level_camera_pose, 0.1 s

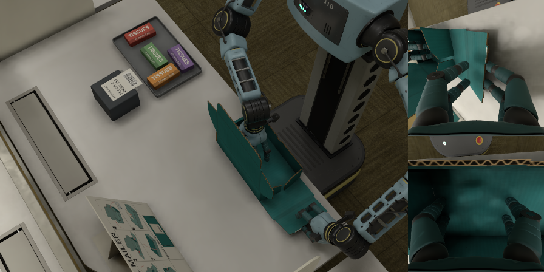R 124 1551 822, 0 100 0, 52 0 -85, 102, tips 18 -60 131, 19 59 131, -19 59 132, -19 -60 131. L 274 1528 572, -35 75 56, 39 67 -63, 24, tips 19 21 131, 19 -19 131, -19 -19 131, -19 21 132. Base. Camera 2316, -1 87 49, 100 2 0
R531888455500600500552500415102t500500500i500500500m500500500r500500500 L568882393465575556539567437024t500500500i500500500m500500500r500500500 B500500500

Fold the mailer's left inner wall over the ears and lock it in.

R531891456500600500552500415102r500501500 L566874396465574557539567437022t500498500r500498500
